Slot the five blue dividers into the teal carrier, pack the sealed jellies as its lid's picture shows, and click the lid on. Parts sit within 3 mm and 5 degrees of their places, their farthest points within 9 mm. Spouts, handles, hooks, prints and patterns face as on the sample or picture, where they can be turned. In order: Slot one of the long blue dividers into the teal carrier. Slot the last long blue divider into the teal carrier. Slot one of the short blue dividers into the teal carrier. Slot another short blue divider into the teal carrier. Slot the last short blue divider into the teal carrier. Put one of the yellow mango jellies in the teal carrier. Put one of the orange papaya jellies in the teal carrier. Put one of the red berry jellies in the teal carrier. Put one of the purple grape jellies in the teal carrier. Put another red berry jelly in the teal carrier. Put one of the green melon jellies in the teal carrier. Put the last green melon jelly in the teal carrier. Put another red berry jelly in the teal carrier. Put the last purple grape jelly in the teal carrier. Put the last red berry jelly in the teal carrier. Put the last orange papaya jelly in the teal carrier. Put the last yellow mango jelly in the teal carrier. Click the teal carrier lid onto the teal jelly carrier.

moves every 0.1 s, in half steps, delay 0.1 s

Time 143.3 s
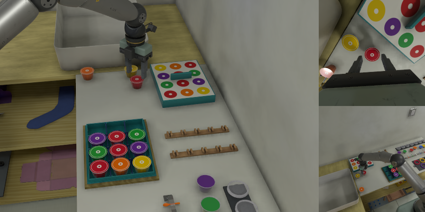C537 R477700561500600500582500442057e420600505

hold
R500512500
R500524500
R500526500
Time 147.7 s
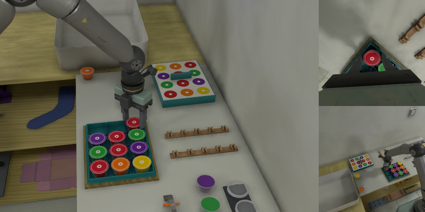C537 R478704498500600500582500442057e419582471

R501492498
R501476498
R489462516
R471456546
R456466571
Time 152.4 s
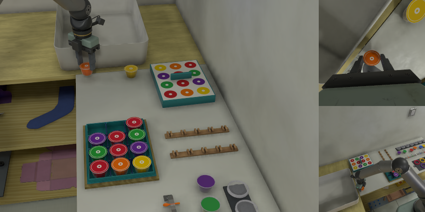C537 R430697573500600500582500442051e397583510

R539474409
R544492398
R543498396
R544500398
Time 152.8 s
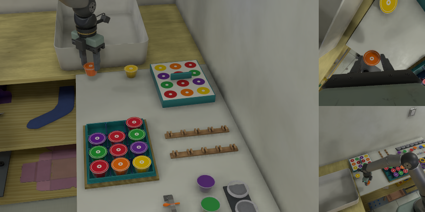C537 R439690553500600501582500442051e398573494

R545500396
R544500398
R545498396
R544498398
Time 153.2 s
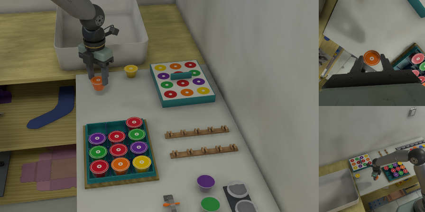C537 R448690533500600501582501442051e399571485

R542500398
R544502398
R544508400
R536526414
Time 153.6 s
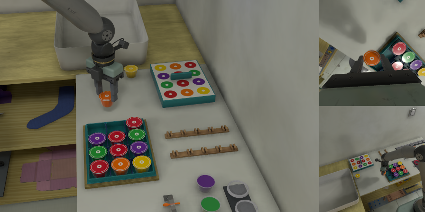C537 R457690510500600501582501442051e401569475

R529544433
R516556463
R506556487
R500540500
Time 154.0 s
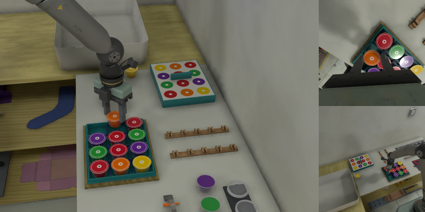C537 R464700495500600501582501442051e410574470

R499522502
R499510502
hold
R500502500
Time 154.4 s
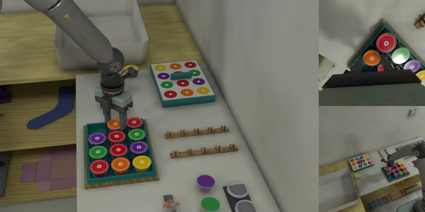C537 R464704495500600500582500442051e412576471

hold
R500502500500500500505
hold
R500500500
R500484500
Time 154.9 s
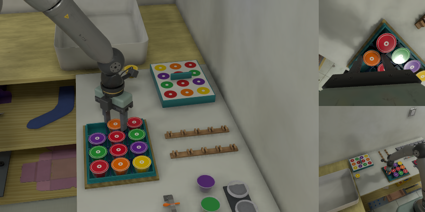C537 R464705495500600500582500442056e412576471

R500470506
R502458530
R505456559
R507470583
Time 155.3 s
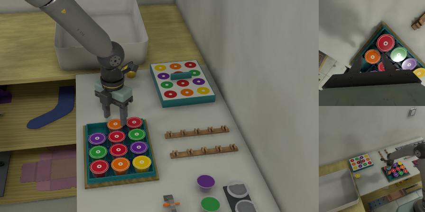C537 R464699498500600500582500442056e409573471

R509488598
R509498602
R508500602
R508500602
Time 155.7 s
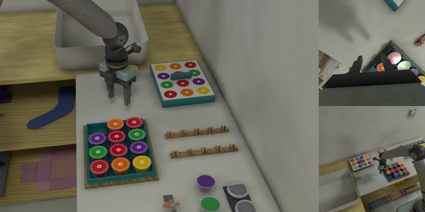C537 R466695521500600500582500442056e410577483

R509500604
R509500602
R509500602
R508500602
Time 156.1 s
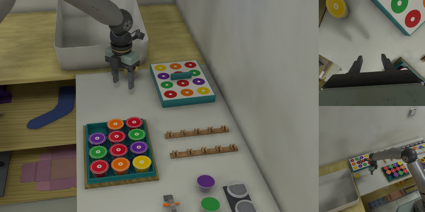C537 R468695541500600500582500442056e412583492

R508502602
R510502600
R510504600
R506512591
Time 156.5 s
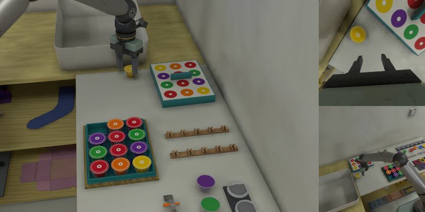C537 R470695566500600500582500442056e415598508

R506520576
R504522545
R502520517
R501512502
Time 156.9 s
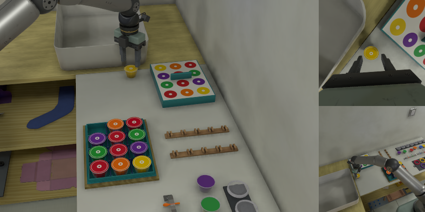C537 R471698579500600500582500443056e416607515

hold
hold
hold
R500512500
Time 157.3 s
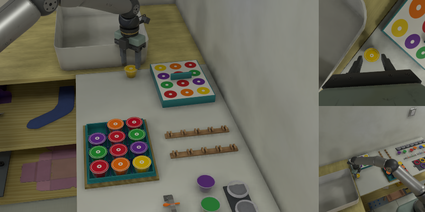C537 R471700579500600500582500443056e416608515

R500522500
R500524500500502500500
R500518500
R499512502
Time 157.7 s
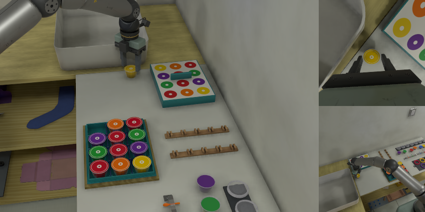C537 R471704579500600500581500442056e417609516

hold
R500500500
hold
R500500500500500500497
R500500500500500500496
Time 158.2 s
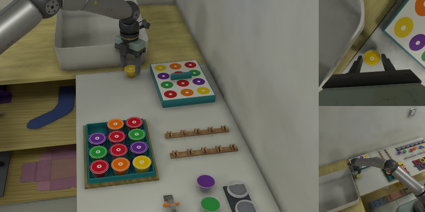C537 R471705580500600500581500442056e417610516

hold
R500500500500500500497
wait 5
R500496500
R500484500
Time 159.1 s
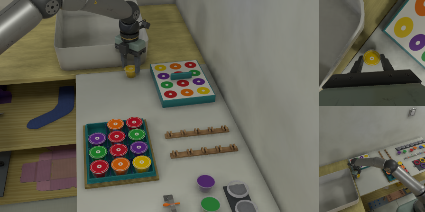C537 R471705580500600500581500442050e417610516

R499466498
R497442487
R493428471
R485442440
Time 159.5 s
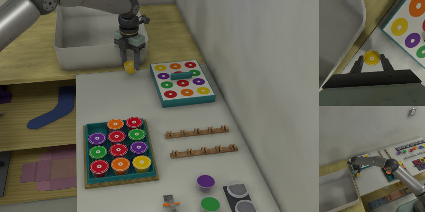C537 R470696578500600500581500442050e415602513

R478468413
R475488400
R474496398
R474500398
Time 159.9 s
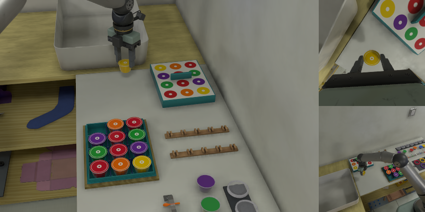C537 R466690562500600501581500442050e411589503

R474498398
R474498398
R474500398
R476500398
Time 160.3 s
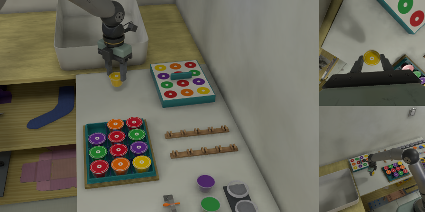C537 R460689536500600501581500442050e405575487

R476500398498498499500
R474498398
R473500399
R475504400499500502500
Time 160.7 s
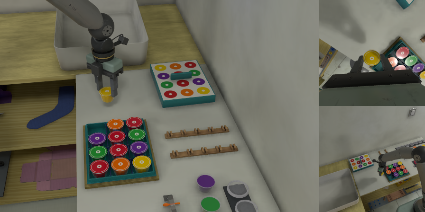C537 R455689516501600500582500442050e400569478

R476512404
R480530422
R486548446
R495556474
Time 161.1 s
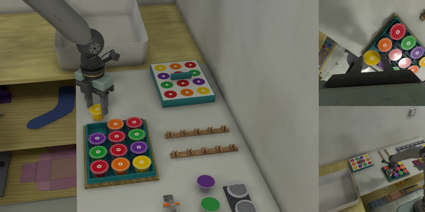C537 R450693496500600500582500442050e397566470

R498550491
R500536500
R500520500
R500508500
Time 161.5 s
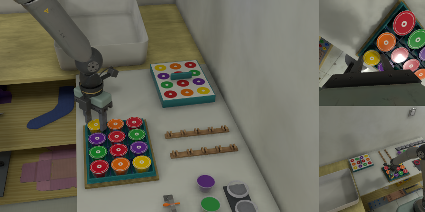C537 R449704493500600500582500442050e404570471

hold
hold
R500502500500500500506
hold
hold
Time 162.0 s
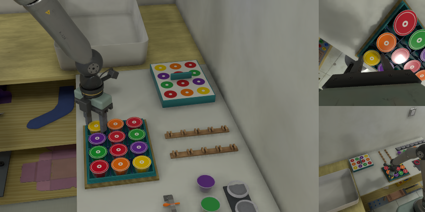C537 R449704493500600500582500442056e404570471

hold
R500490500
R500474500
R511458513501504498500
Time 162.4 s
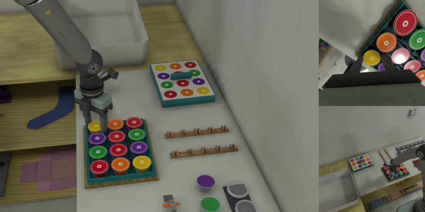C537 R449704493500600500582500442056e403570471

R532448534501510496500
R554456554501516496500
R568474568502522494500
R575490576502524492500
